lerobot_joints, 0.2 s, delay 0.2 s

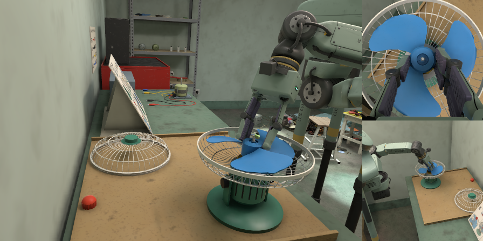R joints -85 102 65 128 92 90 -66, 659 143 179, 47 16 -87, 34 -94 1, 42. Torso joints 619. Base. Camera 1044 502 380, -46 -82 -33, -88 48 5
{"j1.pos": -84.8, "j2.pos": 101.8, "j3.pos": 64.7, "j4.pos": 128.4, "j5.pos": 92.1, "j6.pos": 89.5, "j7.pos": -65.9, "grip.pos": 35, "t1.pos": 618.6, "forward.pos": 0.0, "left.pos": 0.0, "turn_left.pos": 0.0}

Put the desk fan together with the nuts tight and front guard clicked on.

{"j1.pos": -84.8, "j2.pos": 101.8, "j3.pos": 64.8, "j4.pos": 128.5, "j5.pos": 92.1, "j6.pos": 89.5, "j7.pos": -66.1, "grip.pos": 45, "t1.pos": 618.5, "forward.pos": -0.2, "left.pos": -0.1, "turn_left.pos": 0.0}
